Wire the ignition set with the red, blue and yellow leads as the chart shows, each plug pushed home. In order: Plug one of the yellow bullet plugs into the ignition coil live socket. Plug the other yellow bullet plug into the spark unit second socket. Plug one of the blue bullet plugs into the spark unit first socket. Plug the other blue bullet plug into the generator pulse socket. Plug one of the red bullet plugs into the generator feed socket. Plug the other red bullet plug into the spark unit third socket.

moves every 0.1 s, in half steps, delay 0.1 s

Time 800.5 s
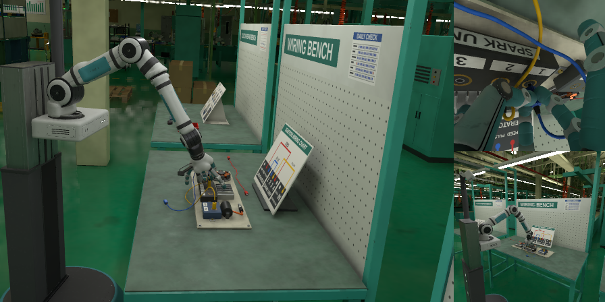C516 R491663708529584546528447580003t500501636i589471645m512505644r488506644l411471645e414529692

R500496500485502510500t500477509i514495492m504512502r495512502l483495490
R500496500482502512500t500471509i517495489m507516502r493516503l482494488
R499494498480500514500t500474506i512496491m508518503r492518503l485495489
R498496497480500514500t500480503i511497491m504515502r497513502l491497492
R497496495480502514500t500487502m500507501r500506501l495498495
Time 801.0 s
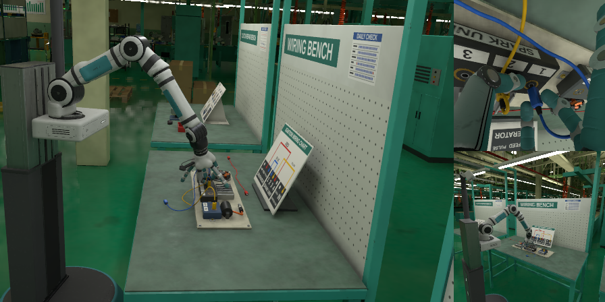C516 R491663708520592533533462586035t500475645i607465635m518518645r483519646l393465634e413527697

R497498495480502514500m498501500r502501500
R497498495480502514500r501499500
R497496495480502514500t500498501
R497494495480500514500t500501501
R497494495483500511500t500503500
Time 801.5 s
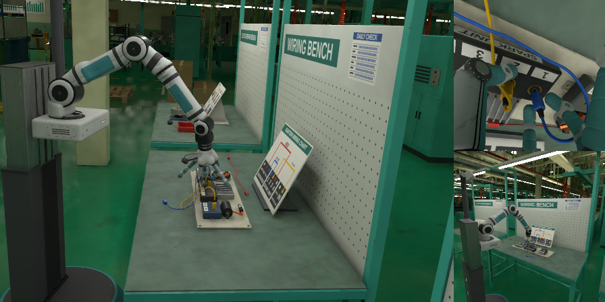C516 R490662706508599515539483591048t500463647i613464629m517524646r483524647l388463629e414527702

R497496495490502507500t500506499
R497498495t500506499
R499498503t500505499
R505496511
R508496519
